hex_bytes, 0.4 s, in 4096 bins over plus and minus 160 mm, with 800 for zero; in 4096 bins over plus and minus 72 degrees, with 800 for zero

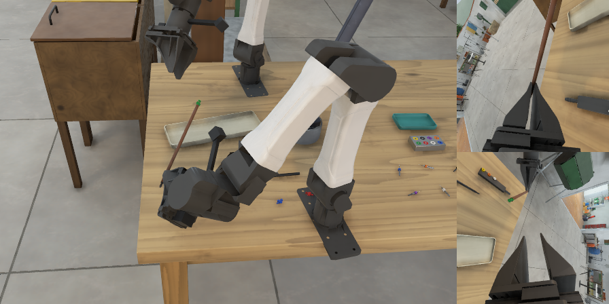R -97 481 844, -30 59 -75, -45 -78 -43, 28. L -98 602 635, -70 46 55, 63 76 17, 6. Camera 708, 3 64 76, 100 -4 0

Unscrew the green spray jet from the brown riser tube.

9F685D8C178A8A18BCA066FE7297CD98178F766FFF
